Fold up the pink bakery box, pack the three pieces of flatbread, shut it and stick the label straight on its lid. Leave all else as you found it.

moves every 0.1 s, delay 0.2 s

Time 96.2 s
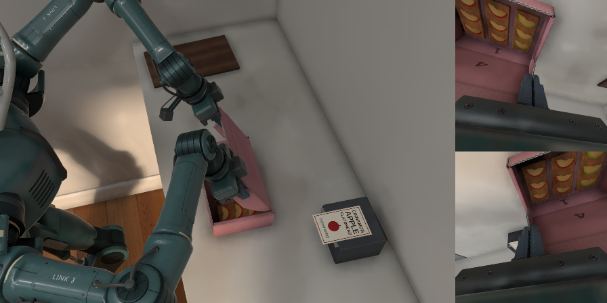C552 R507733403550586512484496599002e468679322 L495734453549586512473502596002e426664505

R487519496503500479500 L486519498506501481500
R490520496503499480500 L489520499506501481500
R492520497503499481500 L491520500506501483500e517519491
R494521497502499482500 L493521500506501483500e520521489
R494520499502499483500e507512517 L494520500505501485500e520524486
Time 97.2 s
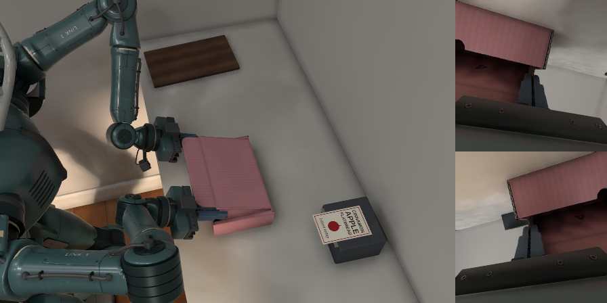C552 R497750401590538521478497598006e471675341 L486750452590538520478501598007e439676494

hold
R495497498 L495498500
R481491494e501504488 L481492498
R476488486499500502500e499501479 L472488502500500502500
R488491475498500507500e493495460 L478490516499500507500e478488527
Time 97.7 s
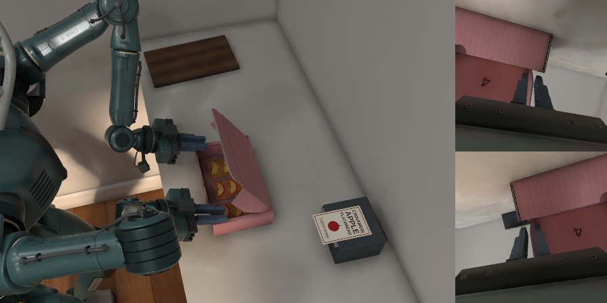C552 R495749400590538521478498597013e470673342 L482749452590539520478501598013e440674493

R503492471496501514500e485490439 L489491527497499514500e460489549
R508487475494501522500e475488429 L497487526495499523500e445488557
R508480482493500528500e471488439 L500480518494500528500e444490547
R507477489494500530500e475492456 L502476512493500529500e456494533
R509477494494500529540e485499475 L504475509492499528540e473499518
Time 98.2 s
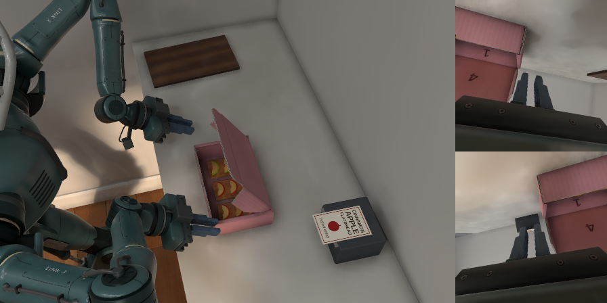C552 R494742387575565516479500598013e460668314 L476742462574565518477499597013e419668515

R517489497496499524540e496504490 L505473504490488522540e494493500
R526503498498498519540 L504471498490475516540
R532510498499498517540 L504470494491468513536
R534511498499498516540 L505471495491466513500
R533511500499498516540 L505471496491466512500
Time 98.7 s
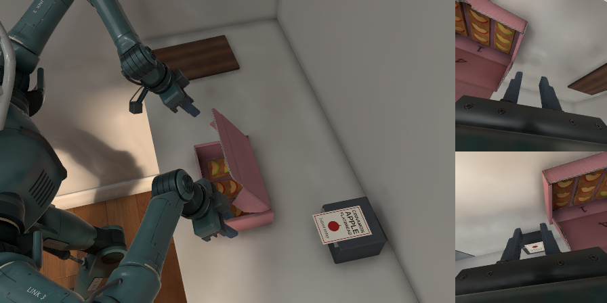C552 R505737385542590513479496598042e458670309 L479727463539590520449503586041e416663514

R533511500499498516540 L505471494491466512500
R533512504500498514540 L506474490491467512500e516488474
R532513509500499512500 L507478486491467512500
R529514517500499510500 L510484474491466512500
R526515522500499507500 L514490460490466512500
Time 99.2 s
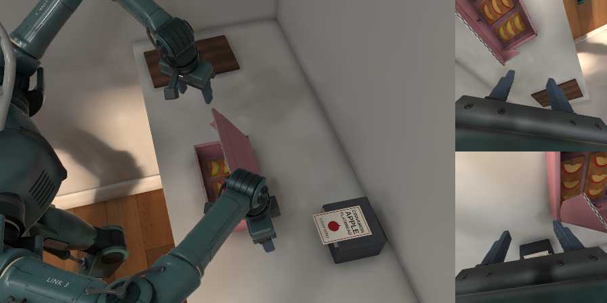C552 R522743387516598513477491597087e467678322 L482713459505598519408497539059e425657500

R524516524500499506500 L517496451491467511500
R522516523500499506500 L517499451492469511500
R514510516 L511500468494480507500
R506503506 L504500488
R502499500500501499500
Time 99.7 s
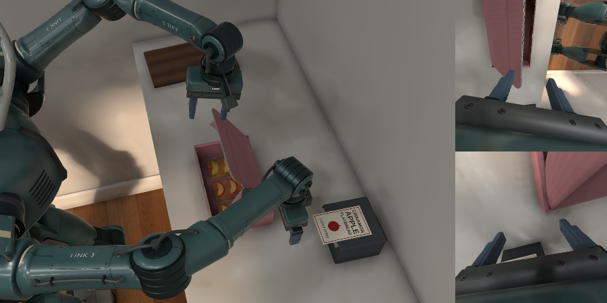C552 R534751399503599513476488596100e474688344 L489710437479598501403479488059e439660480

R501499499 L500500500500500499500
L501500501
hold
hold
hold
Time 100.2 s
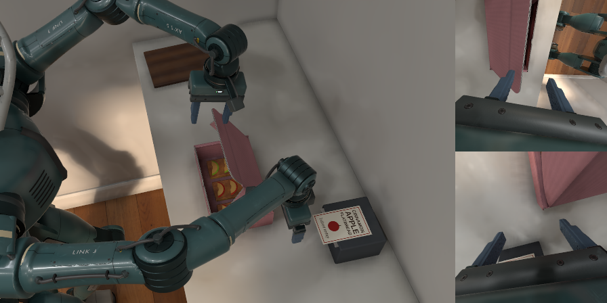C552 R534751399504599513477488597100e474688344 L489710436480598500403480486059e439660480

R500499500 L500500501
hold
hold
hold
R495506515 L500510483499497502500
R491510530500500501500 L499521469498494503500
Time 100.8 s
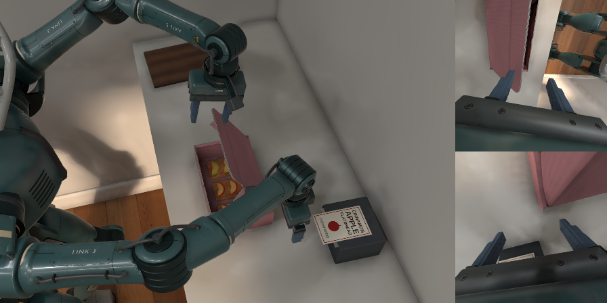C552 R534751399504599513477488597100e473688344 L489710437480598500403480487059e439660480

R489513538 L495533472498494502500
R490512537500500501500 L490539486
R489512538500500501500 L487541494499498501500
R489512536500500502500 L488542495
R487511526499500502500 L490538496
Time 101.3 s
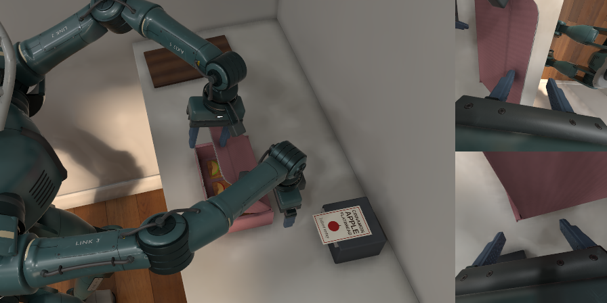C552 R530756413503599513477488597100e473691355 L487721427478597497405478480059e442665478

R486507515499500502500 L491535497500500500504
R491503506500500502500 L498526500
L507516502500500499508
L509509502501500496500
L507506502502501491504
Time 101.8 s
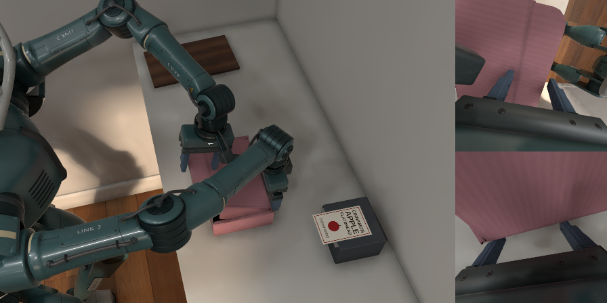C552 R524760424499599512478488597100e472694365 L482741425477597496405477479067e444672480

L508502502503500485500e492484504
L510499503504500481500
L515499504505500478500
L520501505505499478500
L527504507504499482500
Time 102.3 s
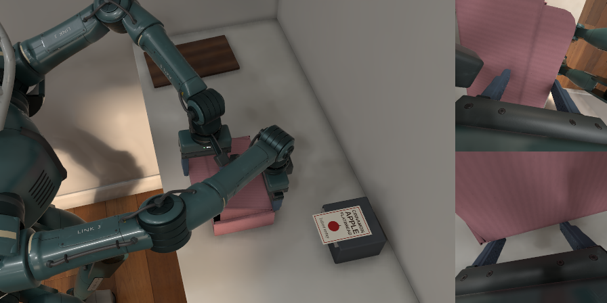C552 R525760424500599513479488597100e472695365 L485742426498600501402498480075e440665482

L532507509503499488497
L529511508
L523517507500499498490
L512520504
L501522502499499502492
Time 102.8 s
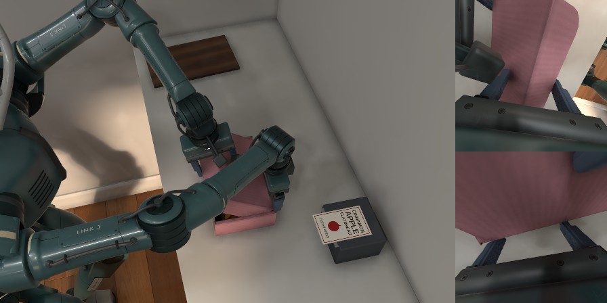C552 R526759424501599513479488597100e472695365 L494744428519598505404519480076e440664480

L494521499499500507500
L491517499497500512507
L492513499496499515500
L492511499496499516519
L494512499497500514500
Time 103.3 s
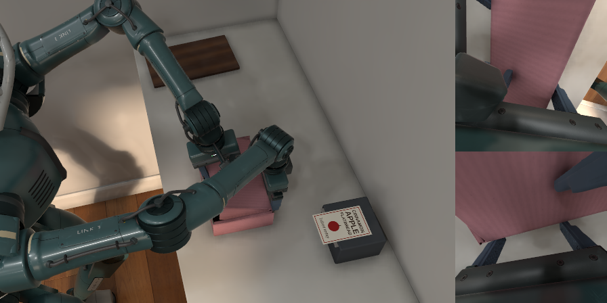C552 R524760424499599513478487597100e472695365 L495751428512599503403513480072e443670480

R500497498500499500460 L495513499497500513500
R504477491500499498460 L497510500497500512500
R509456482502501495460 L497507500497500512500
R508454472509508494460e503466447
R504468466516515495460e499474427 L498507500500501505500
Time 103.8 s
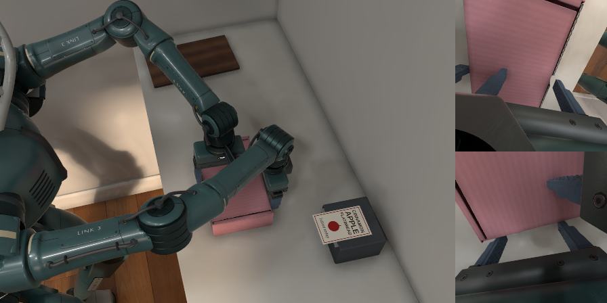C552 R525753422501599513477487597085e473688359 L493754427491600499403491479086e446677478

R500477460522520496460e492484415 L497498500502510502500
R498480457525523496466 L496486500503523499460
R501485457527524496500 L498477502503531496460
R505489460527523496500 L499474507503532494460
R516498464526523496500 L501480514503531494463
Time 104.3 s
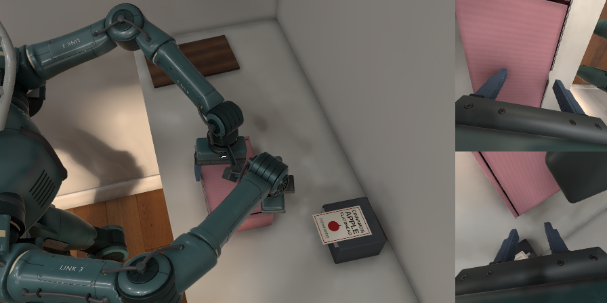C552 R526738402520588543506455589040e466681316 L492751427491600503400491501077e446674478

R527507468526524495500 L503486521504531494500
R534513470526524495500 L504490526504531493500
R536514471525523495500 L503491528504532493500
R526509480517516497500 L503491528504532493500
L504491528504532494500
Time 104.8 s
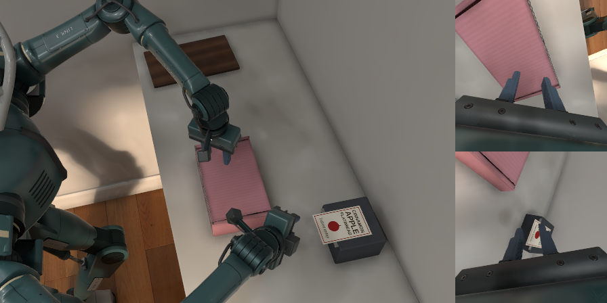C552 R538739384551558564532419549028e456692297 L493742437507599510417500555035e440669488

R502500500501501499500 L504492529503531494500
R500500500 L504492528503531493500e480497528
L502495519503521495500e486498518
L501497507502509498500
hold
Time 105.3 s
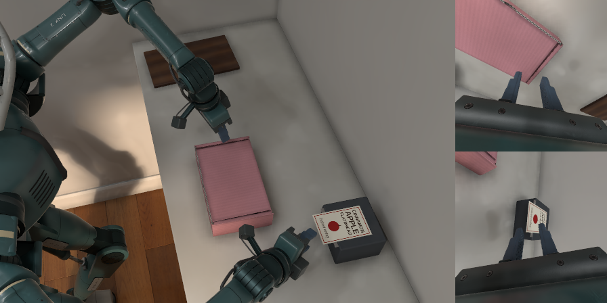C552 R543741381558550564534413537028e456694297 L495737452524597506460504592035e431668502

hold
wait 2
L500501500
R501501501
hold
hold
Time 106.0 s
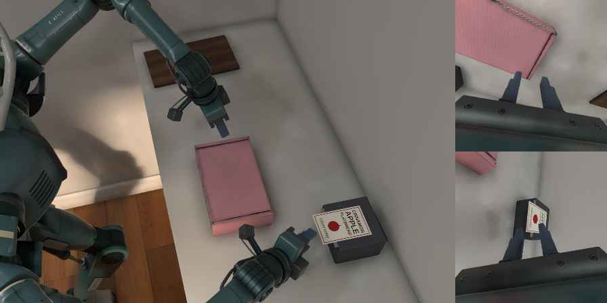C552 R543741381558550564534413537028e456694297 L496737453525597506463503593035e431668502

hold
R501503502505500496500
R503506504509500492500
R503509504510500491500
R504507505510500491500
R503507505510500491500
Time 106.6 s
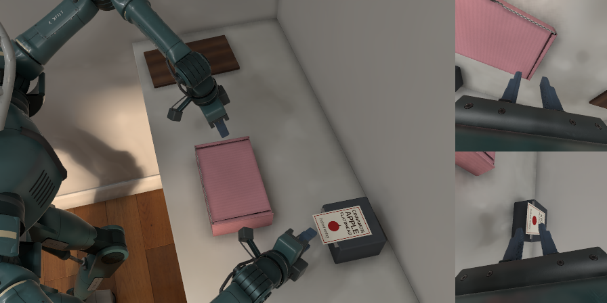C552 R544742382562540568527408529028e455701296 L496737453524597506463503593035e431668502

R503507505509500491500
R503506504509500491500
R503505503509500492500e484558514
R503506503509500492500e484554520
R507505506508500493500e489543524
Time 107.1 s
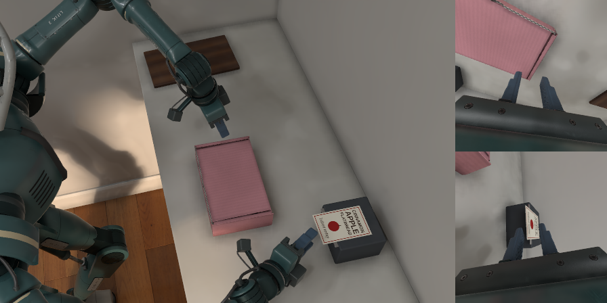C552 R545746384566518573513402513028e449730299 L496737453525597506463503593035e431668502

R511506510505500495500e497531527
R513504514502500497500e505517526
R513503516501500499494e509507522
R510501511
R505500505500500500494 L500501499
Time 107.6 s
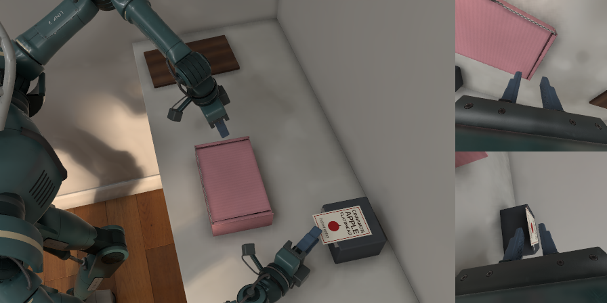C552 R550749389567505574504400503028e449744312 L496737453525597506463503593035e431668502

hold
R500500500500500500494
hold
R500500500500501500497
R500500500
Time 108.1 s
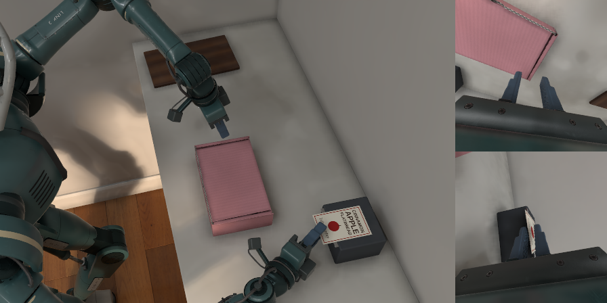C552 R552749391567505574504400503011e450744314 L496737452525597506463503593035e431668502

R500500500500500500497
hold
hold
hold
hold
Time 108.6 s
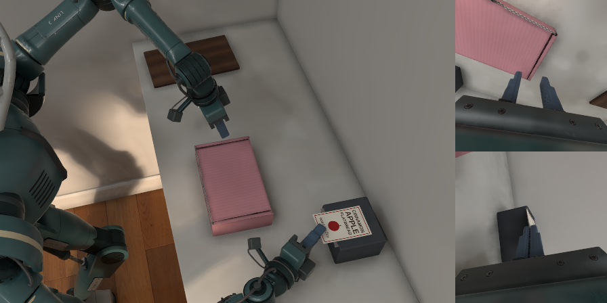C552 R552749391568505573504400502001e449744314 L496737452525597506463503593035e431668502

R491491497
R480481495
R463474491499500499500 L499499500
R451474492
R444480501499499500500
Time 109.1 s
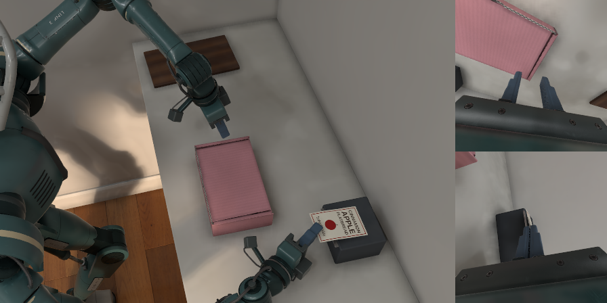C552 R547744390568505573504400503000e447737303 L496737452524597506463503593035e431668502

R442488510
R441495517
R442499523500500500500
R444501527
R447502531499500500500
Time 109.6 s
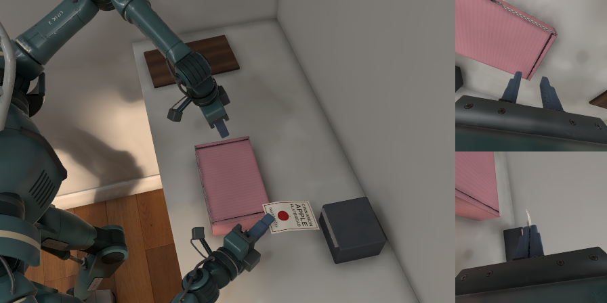C552 R517737393568505574504400504000e444718288 L495737452524597506463503593035e431668502

R457504540
R469506550
R479509558e533522550
R486509556
R492505536
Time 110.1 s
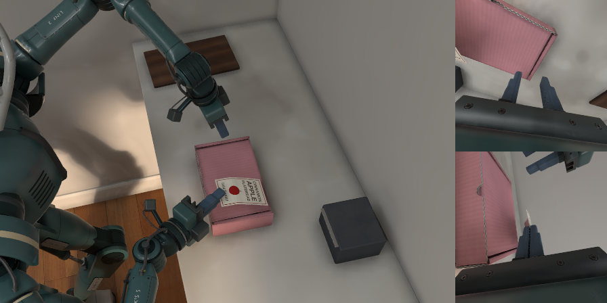C552 R494739414568506573504400505000e454725303 L496737452524597506463503593035e431668502

hold
hold
hold
hold
hold
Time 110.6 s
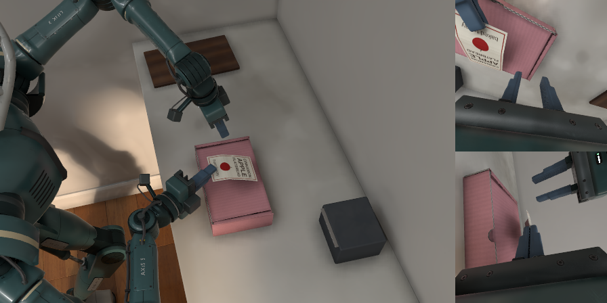C552 R491741427568506573504400505000e459729311 L496737452525597506463503593035e431668502

hold
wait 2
R500509500499500503500 L513507483500504503500
R499518500499500505500 L526513466500509506500
R500523500499500505500 L531517458500511508500
R499522500499500505500 L529518460500510507500
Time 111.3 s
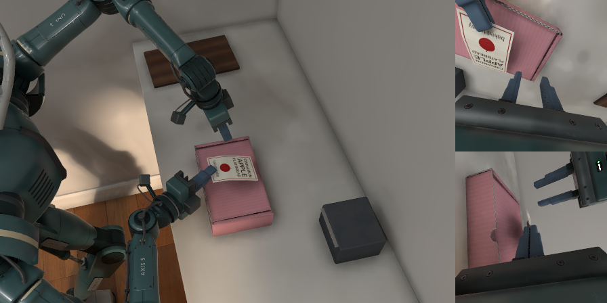C552 R491744427568509573508400506000e458730312 L501740445520598505469502595035e437671495

R498513500 L522527467500508505500
L515536474500505503500
L508530486
L503518495
L500510500
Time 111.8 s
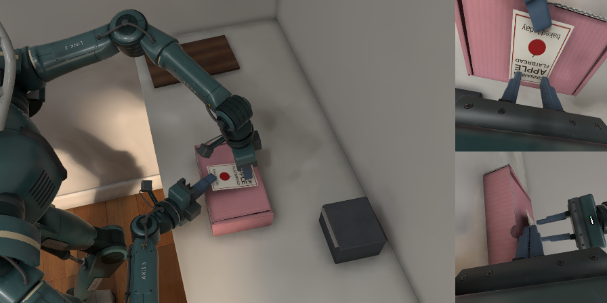C552 R491750427567513573512401506000e457732312 L511754430512599503481499598035e448683476

L500512501
L500513501
hold
R500500501500500500500
R500500501500500500514
R500498501
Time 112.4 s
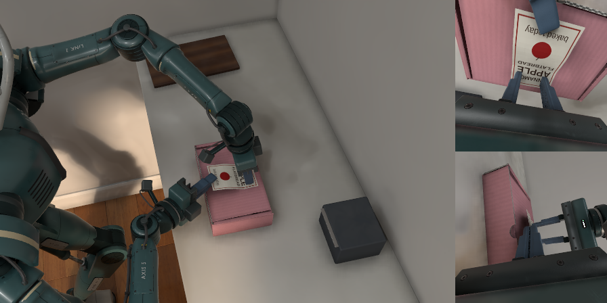C552 R491750427567513573512401506000e457732312 L511755430513599502480500598035e448684476

R500497501
hold
R500499498
R493497490500499500500
R487495480500499499500 L499511501
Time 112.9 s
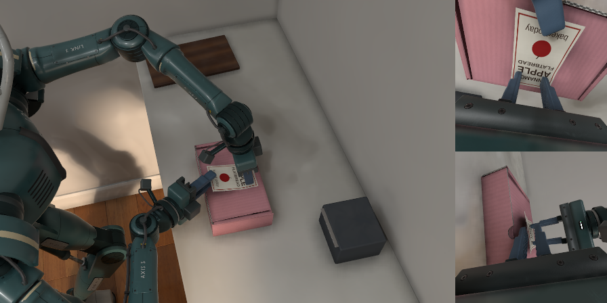C552 R490749427567512573512401506015e457732312 L511755429513599503480500598035e448684476

R486491469501498498500e484487467 L498503501
R490486460501497498540 L494495500
R495482453502497498540 L480494497
R499480449502497497540 L470496494
R505482447501497497532 L477504495
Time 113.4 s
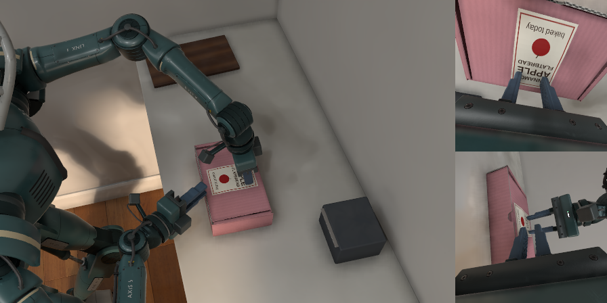C552 R485744412565510575509401505023e446724293 L509754429512599503480499598035e447682478

R510484448501497497500 L492509498
R512487452501497498500 L499510500
R512489457501497498500 L500509500
R510492467 L500511500
R505497483
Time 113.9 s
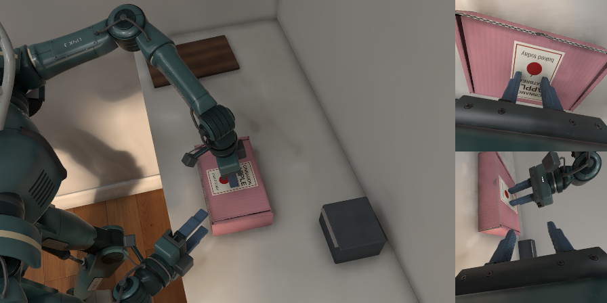C552 R488735385561505579504400503060e424708275 L501755428513599503480500598035e446681481

hold
R502501501
L499507500
L498498500
L490493498
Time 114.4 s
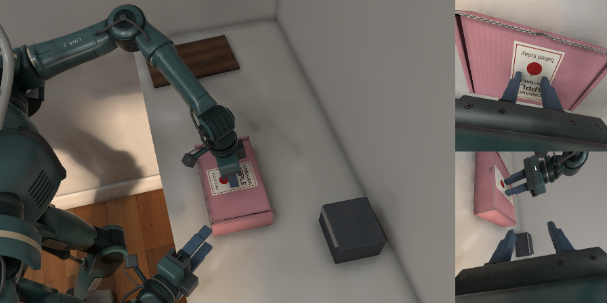C552 R489733378560504580503400503060e421705273 L501755428513599503480499598035e446681481

L477493495e494486507
R499499500 L473499494
L484506497
L496510499
L500511500
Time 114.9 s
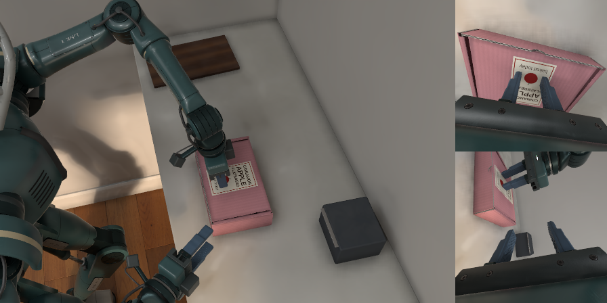C552 R490733378560504580503400502060e421705273 L493754426513599503480500598035e444677484

L500509500
L500510500
hold
hold
L500500501500500501525
L498480505
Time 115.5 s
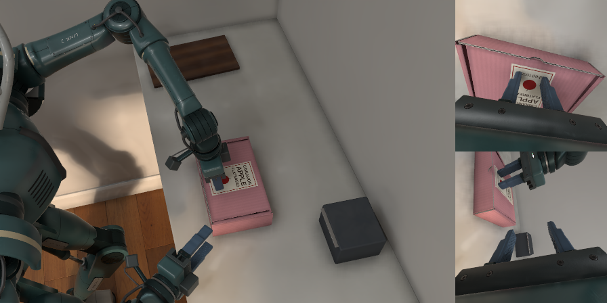C552 R489733378560504580503400502060e421705273 L492755426513599503480499598036e445677483

L495463514
L488462528
L482472540
L481477546
L480478546
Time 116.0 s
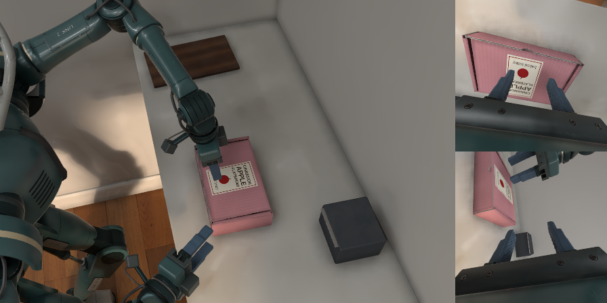C552 R490733378560504580503400502060e421705273 L489743435513599503480499598061e437670494

L480479546e466492536
L484483537e471493527
L492491519
L498498504
hold
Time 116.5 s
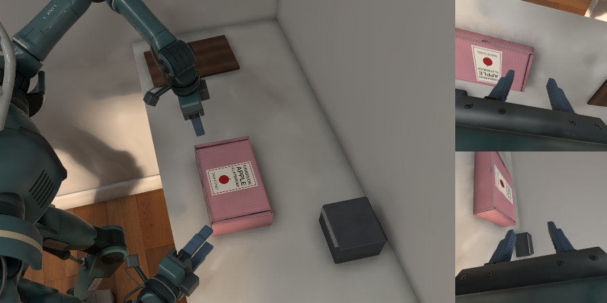C552 R490733379560504580503400502060e421705273 L480733456513599503480500598061e424667510

hold
hold
hold
hold
hold
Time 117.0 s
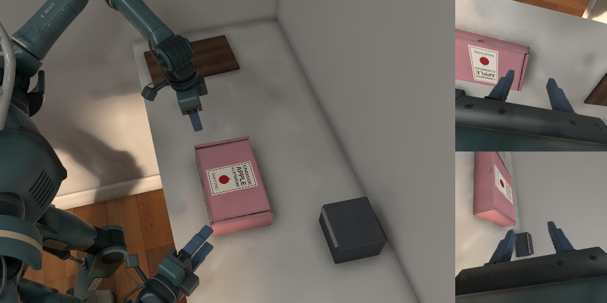C552 R490733379560504580503400502060e421705273 L480732457512599503480499598061e423666510

hold
hold
hold
hold
hold
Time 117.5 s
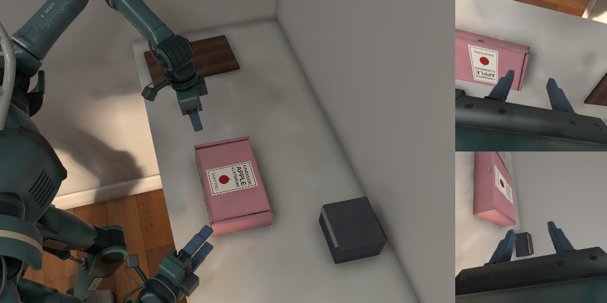C552 R490733379560504580503400502060e421705273 L480732457512599503480499598061e423666510

done
